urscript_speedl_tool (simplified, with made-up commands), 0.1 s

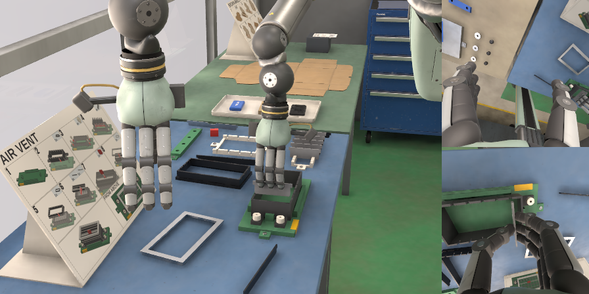R 104 581 1197, -4 99 -15, -27 -16 -95, 0, tips 0 -9 145, 23 7 146, 0 7 146, -23 7 147. L -107 354 755, 0 100 -1, -6 1 100, 126, tips 0 76 145, 23 -74 147, 0 -74 147, -23 -74 147. Base. Camera 679, -1 38 92, 100 2 0

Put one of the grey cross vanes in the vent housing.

right: speedl(in_tool([0.004, -0.009, 0.017, 0.00, 0.00, 0.00]), a=5)
right: rq_move(255)
right: set_thumb([0.000, 0.000, 0.000])
right: set_index([0.000, 0.000, 0.000])
right: set_middle([0.000, 0.000, 0.000])
right: set_ring([0.000, 0.000, 0.000])
left: speedl(in_tool([0.000, 0.000, 0.000, 0.00, 0.00, 0.00]), a=5)
left: rq_move(0)
left: set_thumb([0.000, 0.000, 0.000])
left: set_index([0.000, 0.000, 0.000])
left: set_middle([0.000, 0.000, 0.000])
left: set_ring([0.000, 0.000, 0.000])
set_base([0.000, 0.000, 0.00])
